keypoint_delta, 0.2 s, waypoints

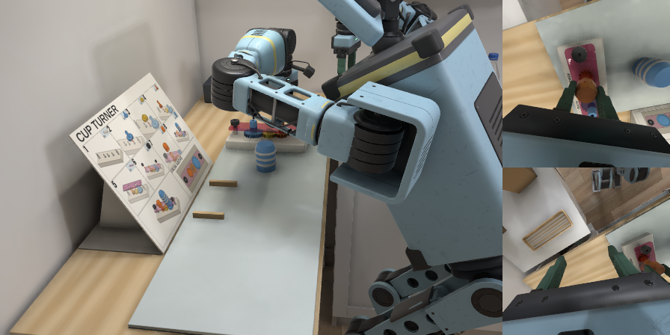R 265 415 1400, 0 100 -1, -47 -1 -88, 78. L 62 493 1298, -1 100 0, -61 0 -79, 37. Base. Camera 1452, -2 45 89, 100 5 0

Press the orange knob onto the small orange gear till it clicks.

R500500500499501500499501500 L501509501506500508493500491 B500500500
